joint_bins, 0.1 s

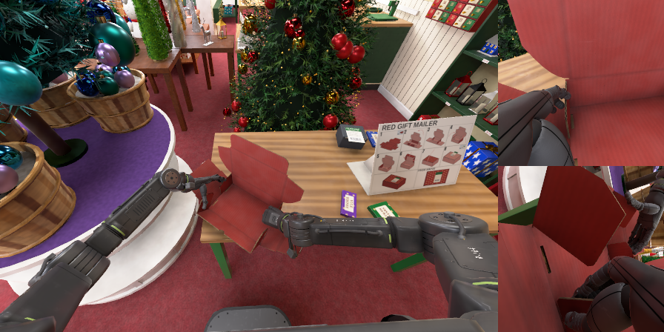R joints 47 45 -97 110 0 -44 27, 434 -109 27, 44 -24 -87, 42 91 -4, 4, tips 14 29 104, 18 47 106, 3 44 105, -10 42 101, -23 42 91. L joints 32 31 -43 74 80 -53 -2, 529 105 65, -32 -50 -81, -89 44 8, 81, tips 13 32 89, 21 -113 88, 3 -111 91, -11 -111 87, -26 -105 71. Torso joints 800. Base. Head -3 49. Camera 129 -4 688, 66 -3 -75, -5 -100 0

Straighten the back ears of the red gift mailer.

128 129 128 130 129 128 128 83 128 127 128 128 130 128 129 131 128 128 131 128 128 131 128 128 128 128 128 128 128 128 255 128 128 128 128 128 128 128 128 128 128 128 128 128 128 128 128 128 128 128 128 128
